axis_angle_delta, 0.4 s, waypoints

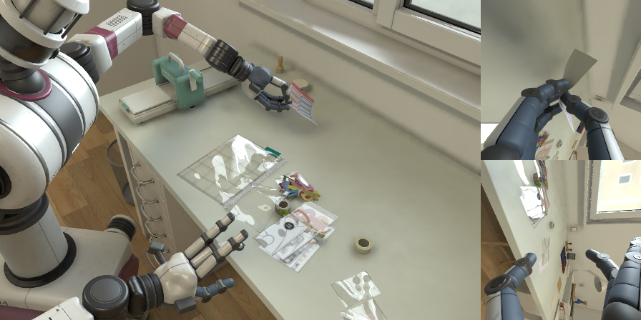R 636 -183 153, 74 62 -26, 20 17 97, 80, tips 0 -49 145, 23 103 129, 0 48 147, -23 103 129. L 678 449 110, 76 10 -64, 64 9 77, 0, tips 0 7 145, 23 3 145, 0 -8 148, -23 -1 146. Camera 760 -662 835, -15 74 -65, 98 17 -3

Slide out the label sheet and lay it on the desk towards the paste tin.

right position: 0.0 0.0 0.0; gripper: 8.0; thumb: 0.0 -0.1 -0.1; index: 0.0 -0.1 0.1; middle: 0.0 0.0 0.0; ring: 0.0 -0.1 0.0
left position: -0.1 2.0 -1.7; rotation: 0.78 -0.01 0.62 0.3; thumb: 0.0 -0.8 -0.4; index: 0.0 0.1 0.0; middle: 0.0 0.9 -0.3; ring: 0.0 0.1 0.0
